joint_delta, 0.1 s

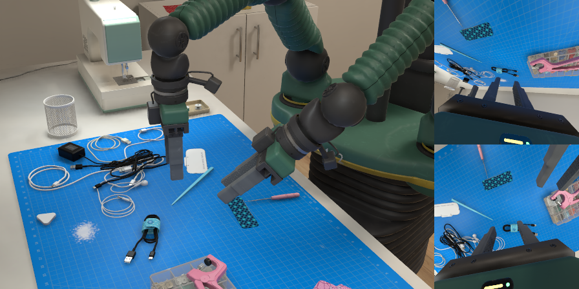R joints -13 36 -10 70 6 75 36, 573 -136 140, -1 0 -100, 54 84 0, 56. L joints 18 22 28 110 53 30 -90, 565 5 145, 40 -59 -70, 81 58 -3, 34. Torso joints 478. Camera 1166 574 675, -63 -62 -47, -71 71 0

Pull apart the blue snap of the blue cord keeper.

R507554494447511494531500 L551587586487589467306500
